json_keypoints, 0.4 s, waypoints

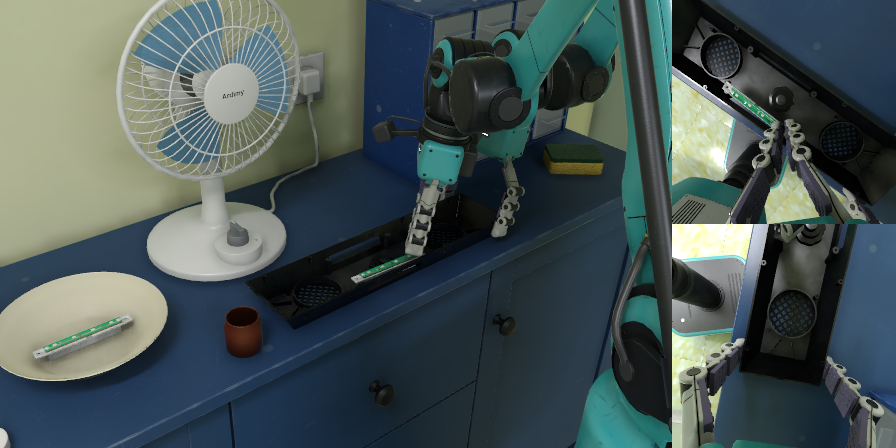R 406 -290 23, 8 23 -97, 95 -32 0, 100. L 425 -139 51, 13 13 -98, 48 -88 -5, 5. Camera 37 644 599, 48 -71 -52, -83 -56 0
{"right": {"points": [397.0, -317.7, 139.4, 349.4, -270.6, 23.1, 463.4, -309.0, 23.1]}, "left": {"points": [410.3, -154.6, 168.7, 431.3, -150.1, 50.0, 419.3, -128.2, 51.3]}}

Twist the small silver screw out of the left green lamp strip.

{"right": {"points": [396.7, -317.3, 139.8, 351.5, -270.8, 23.5, 460.9, -308.2, 23.5]}, "left": {"points": [408.9, -154.4, 169.1, 434.2, -157.3, 50.2, 415.1, -122.2, 52.0]}}
